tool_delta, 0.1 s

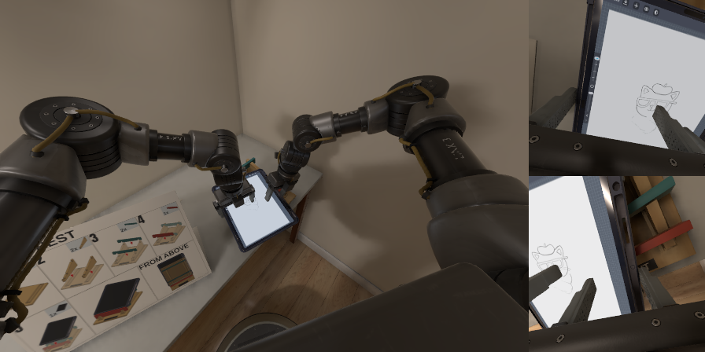R 42 538 429, -25 97 0, 82 22 52, 63. L -100 534 374, -1 99 15, 86 -7 51, 110. Base. Camera 633, 0 71 70, 100 0 0

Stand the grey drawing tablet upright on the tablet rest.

R503488492506501500497 L500511487498500501500 B500500500
